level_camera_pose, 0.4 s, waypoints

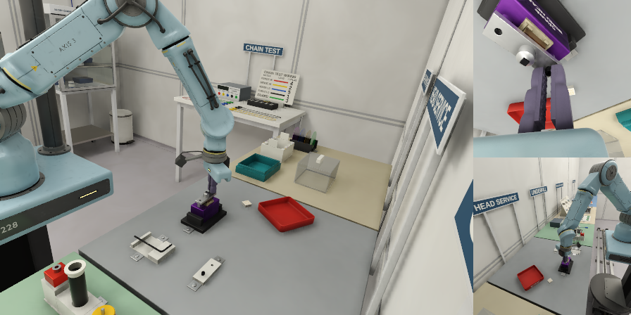R -30 404 715, 0 100 0, -45 0 90, 6. Camera 498, 4 39 92, 99 -10 0
R492601429500600500455500590006

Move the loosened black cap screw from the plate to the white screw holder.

R492601428501600500402501519000
